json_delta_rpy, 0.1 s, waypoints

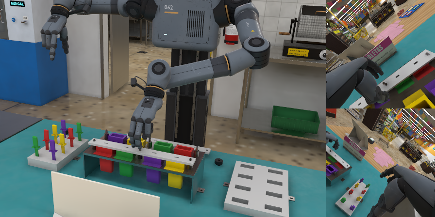R 463 -392 370, 0 0 -100, 100 0 0, 71, tips 17 -13 122, 29 105 124, 6 44 75, -13 40 67. L 629 -23 161, 2 0 -100, -100 8 -2, 48, tips 16 -14 124, 26 -79 125, 6 -80 125, -13 -40 66. Base. Camera 1538 260 622, -91 -22 -35, -25 97 4

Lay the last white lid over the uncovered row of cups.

{"right": {"position": {"x": -0.8, "y": 1.1, "z": 0.3}, "thumb": {"thumb_x": 0.0, "thumb_y": 0.3, "thumb_z": 0.1}, "index": {"index_x": 0.1, "index_y": 1.0, "index_z": 0.0}, "middle": {"middle_x": 0.0, "middle_y": -0.2, "middle_z": 0.5}, "ring": {"ring_x": 0.1, "ring_y": 0.0, "ring_z": -0.1}}, "left": {"position": {"x": -31.5, "y": 2.3, "z": 30.0}, "rotation": {"roll": -0.3, "pitch": 0.3, "yaw": 0.0}, "grip": 0.51, "thumb": {"thumb_x": 0.1, "thumb_y": -0.1, "thumb_z": 0.0}, "index": {"index_x": 0.5, "index_y": -0.6, "index_z": 0.0}, "middle": {"middle_x": 0.0, "middle_y": -0.1, "middle_z": 0.0}, "ring": {"ring_x": -0.2, "ring_y": 0.0, "ring_z": 0.1}}}
